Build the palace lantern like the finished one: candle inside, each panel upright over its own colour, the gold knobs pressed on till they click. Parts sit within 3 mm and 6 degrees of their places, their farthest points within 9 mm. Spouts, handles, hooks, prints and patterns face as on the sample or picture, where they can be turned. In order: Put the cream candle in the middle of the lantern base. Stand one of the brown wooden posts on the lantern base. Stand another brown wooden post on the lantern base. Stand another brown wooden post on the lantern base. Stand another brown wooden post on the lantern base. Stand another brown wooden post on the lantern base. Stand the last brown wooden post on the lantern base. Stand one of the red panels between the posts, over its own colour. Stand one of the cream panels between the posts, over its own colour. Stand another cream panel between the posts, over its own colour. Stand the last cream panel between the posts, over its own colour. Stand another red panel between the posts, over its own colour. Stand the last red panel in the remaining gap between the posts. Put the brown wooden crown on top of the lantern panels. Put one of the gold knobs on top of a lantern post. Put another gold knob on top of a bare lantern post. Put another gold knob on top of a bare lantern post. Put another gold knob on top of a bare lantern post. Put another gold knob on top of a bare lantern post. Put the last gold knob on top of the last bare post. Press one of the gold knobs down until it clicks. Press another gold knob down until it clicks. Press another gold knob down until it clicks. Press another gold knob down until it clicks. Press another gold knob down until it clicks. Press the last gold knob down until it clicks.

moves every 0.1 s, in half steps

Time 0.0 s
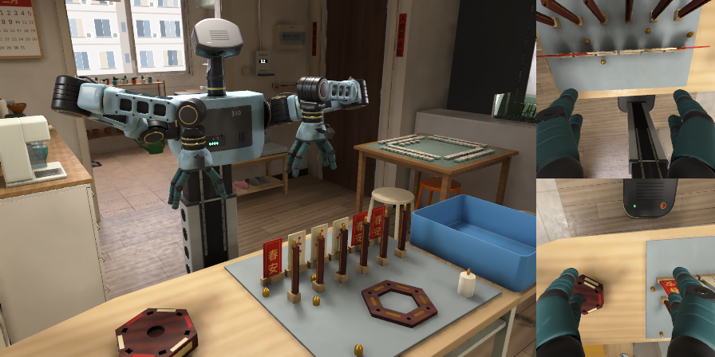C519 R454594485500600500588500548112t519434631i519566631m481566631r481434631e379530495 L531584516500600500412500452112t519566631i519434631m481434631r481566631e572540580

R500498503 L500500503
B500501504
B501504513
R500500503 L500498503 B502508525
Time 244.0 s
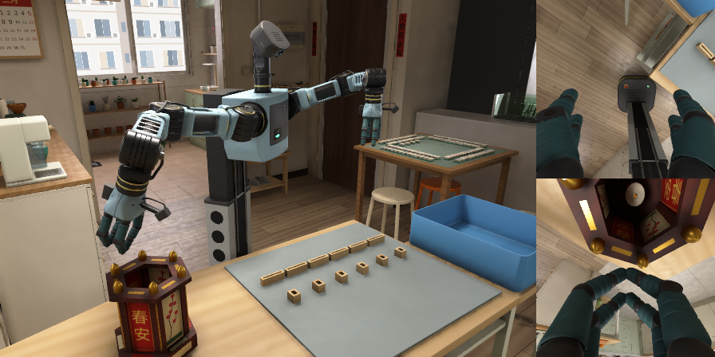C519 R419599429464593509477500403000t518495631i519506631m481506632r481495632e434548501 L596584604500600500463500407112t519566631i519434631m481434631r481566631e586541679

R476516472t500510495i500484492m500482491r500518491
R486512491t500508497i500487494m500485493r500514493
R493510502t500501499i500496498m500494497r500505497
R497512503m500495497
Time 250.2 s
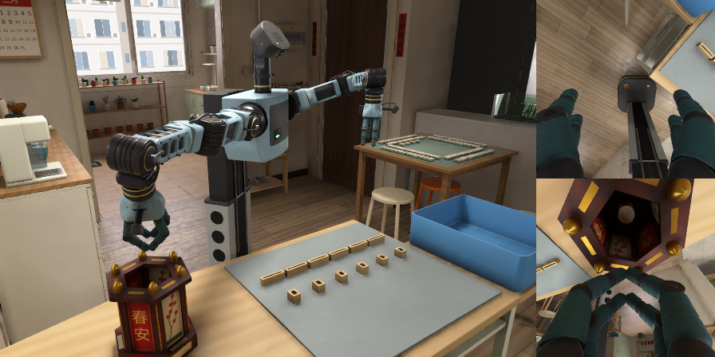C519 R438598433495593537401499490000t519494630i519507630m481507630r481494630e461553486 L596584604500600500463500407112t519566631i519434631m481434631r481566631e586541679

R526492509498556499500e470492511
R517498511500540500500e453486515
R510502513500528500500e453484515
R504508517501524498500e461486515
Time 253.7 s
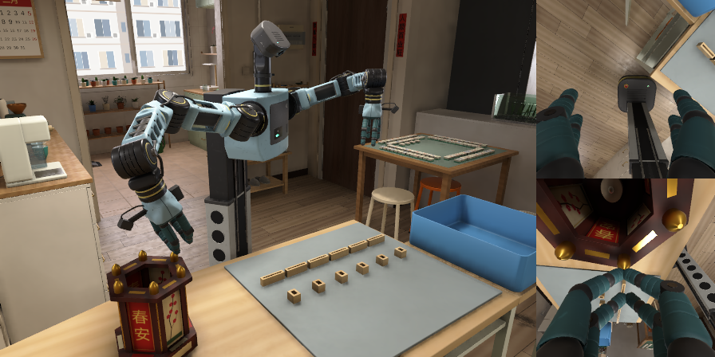C519 R451604440527594522436501577000t518492632i519504628m481506631r481494631e434542502 L596584606500600500463500407112t519566631i519434631m481434631r481566631e586541679

R503530497
R503528497
R501516498
R500500500
R502486501
R500472503
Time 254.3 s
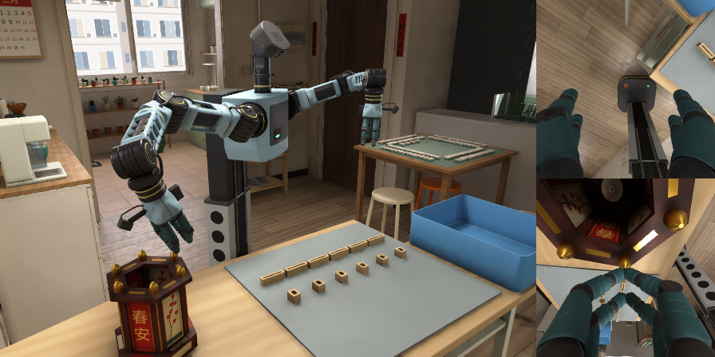C519 R451603440527593523436500577000t518495631i519504630m481506631r481494631e434541503 L596584604500600500463500407112t519566631i519434631m481434631r481566631e586541679

R501468498503510497500t501507497r500511495
R505472491500522497500t500506497i500493497m500488495
R511484478500540497500t500507497i500491496m500487494r500512494
R515492460500556500500t500508497i500489495m500486494r500514494
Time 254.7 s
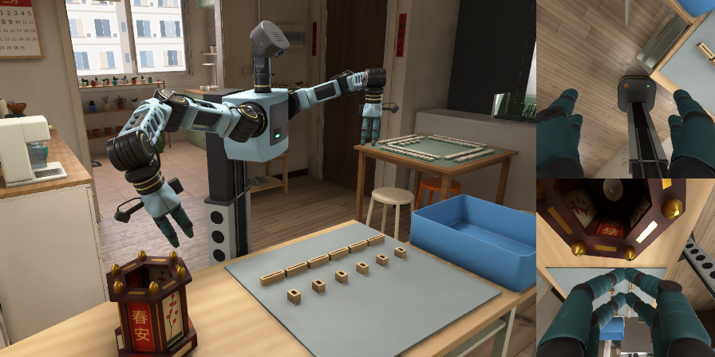C519 R452599437532593519449500586000t518494631i519505631m481506631r481495631e434540503 L596584605500600500463500407112t519566631i519434631m481434631r481566631e586541679

R521498447500570500500t500509496i500488494m500485493r500515493
R523500441500578500500t500510495i500486493m500484492r500516492
R524502444498578499500t500511494i500485492m500482491r500517491
R520502449498572499500t500505498i500494497m500491496r500509496
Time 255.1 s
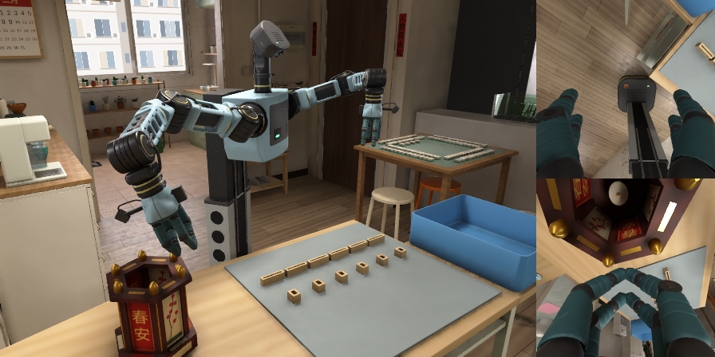C519 R457599426537593503492500600000t518494631i519505631m481505632r481495632e437540501 L596584604500600500463500407112t519566631i519434631m481434631r481566631e586541679

R518506460498558499500t500503498i500497498m500494497r500506497e504506495
R512512471498542499500t500502498m500495497r500505497
R509514484498524499500
R502514494t500502499
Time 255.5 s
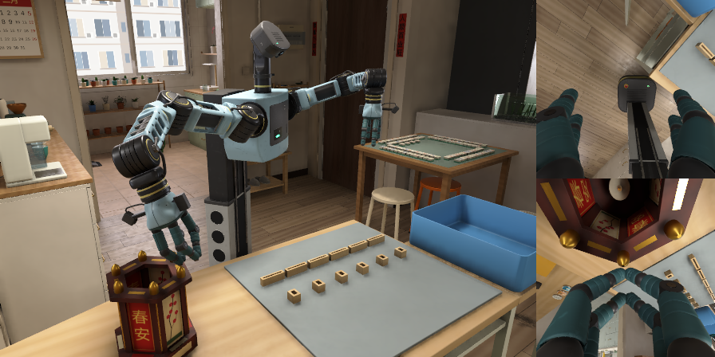C519 R459601420537593494516500599000t518493631i519506630m481506631r481494631e437541500 L596584604500600500463500407112t519566631i519434631m481434631r481566631e586541679

R500512500
R499512504499500502500i500497499r500505498
R499514504m500495498
R500514503
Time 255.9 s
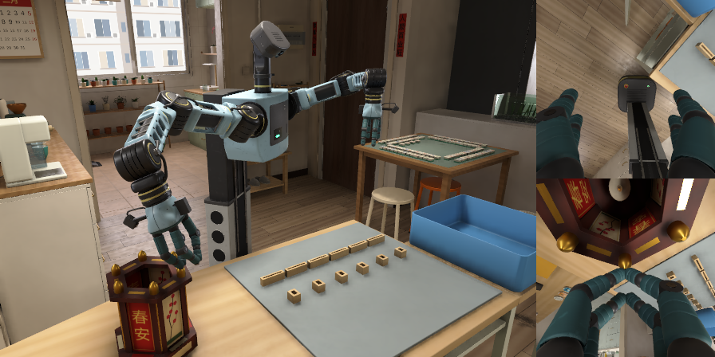C519 R459603421537593493517501599000t518494631i519505630m481506631r481494631e437541500 L596584604500600500463500407112t519566631i519434631m481434631r481566631e586541679

R502518501t500505498i500494497m500491496r500509496
R503524500r500510496
R503528500i500493497m500490496
R501532498r500510496
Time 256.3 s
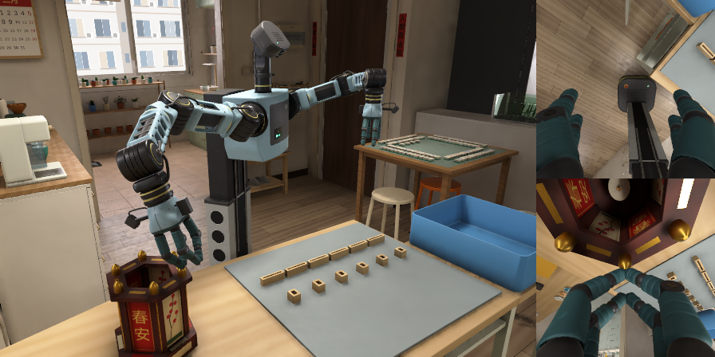C519 R459604421536593492517502598000t518494630i519506629m481506631r481494631e438542500 L596584605500600500463500407112t519566631i519434631m481434631r481566631e586541679

R501532498
Rt501506499i500493498
Rm500491496r500509496
Ri500493498m500489495r500511495
hold
R501530496
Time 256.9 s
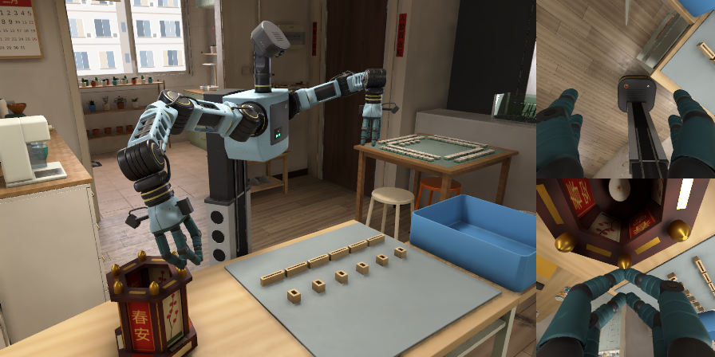C519 R459604421535593492517502598000t518493630i519505629m481506631r481494631e438542500 L596584605500600500463500407112t519566631i519434631m481434631r481566631e586541679

R501518498
R500502500
R500488503
R499476504503502497500
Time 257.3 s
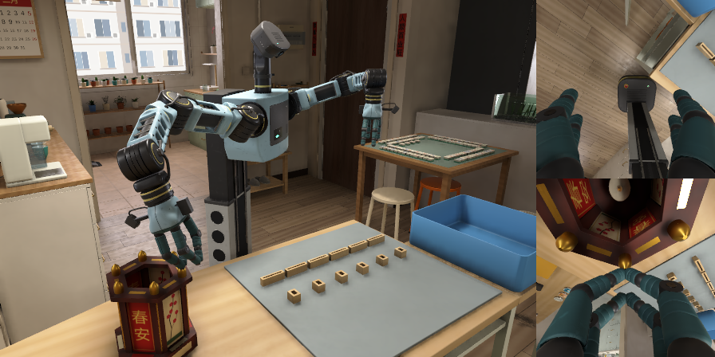C519 R459603421536593493517501599000t518494631i519505630m481506631r481495631e437541500 L596584604500600500463500407112t519566631i519434631m481434631r481566631e586541679

R494470500501510496500t501506498m500489496r500511496
R490472494500522497500t500506497i500492497m500488495r500511495
R480482480498540499500t500507497i500491496m500487494r500512494
R470492464500556500500t500508496i500489495m500486493r500514493
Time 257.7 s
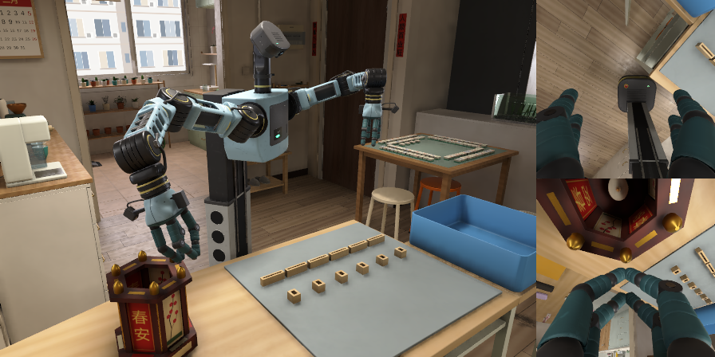C519 R458599419536593489529500596000t518494631i519505631m481506632r481495632e437539501 L596584604500600500463500407112t519566631i519434631m481434631r481566631e586541679

R463498453500570500500t500509495i500487494m500485492r500515492
R461500446500578500500t500510495i500486493m500483491r500516491
R463500448500578500500t500511495i500485493m500482491r500517491
R466502453498572499500t500505498i500493497m500491496r500509496
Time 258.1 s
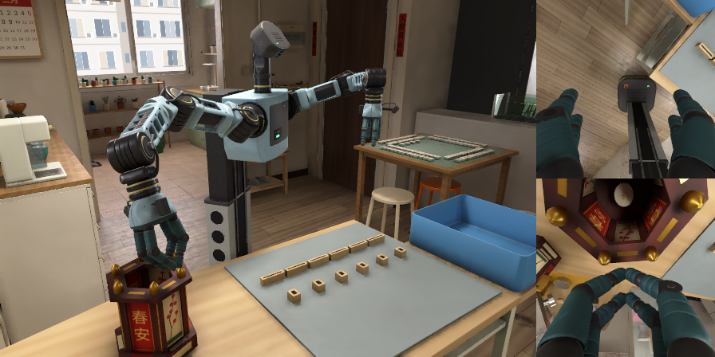C519 R451599409527593475568500574000t518495631i519505631m481506632r481495631e440538499 L596584604500600500463500407112t519566631i519434631m481434631r481566631e586541679

R473506464497558500500t500502498i500497498m500494497r500505497
R479512475499542502500t500502498m500495497
R488514487499524502500r500505497
R494514495t500503499
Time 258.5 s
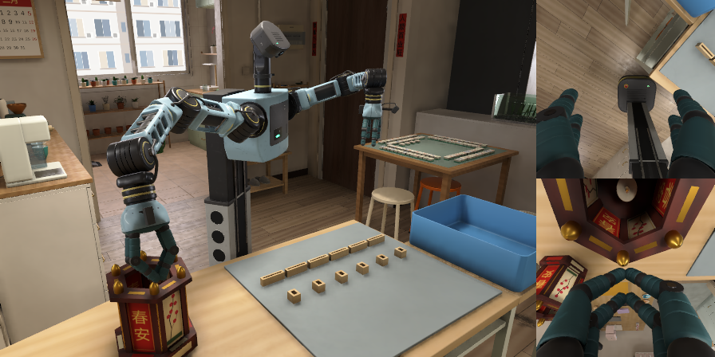C519 R447601403519593468586500551000t518493630i519506630m481506631r481494631e443539497 L596584604500600500463500407112t519566631i519434631m481434631r481566631e586541679

R497512500
R500512503i500497499
R500512503t500503499
R500514503
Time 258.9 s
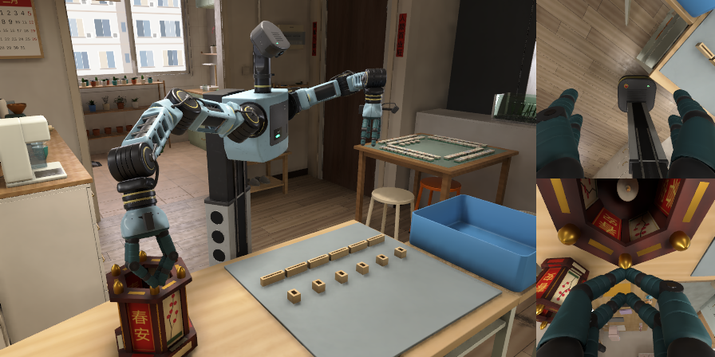C519 R447603403518593467587500550000t518494631i519506630m481506631r481494631e443540497 L596584604500600500463500407112t519566631i519434631m481434631r481566631e586541679

R502518501t500504498i500494497m500491496r500509496
R501524498t500505498i500493497r500510496
R503528497
R501532496m500490496
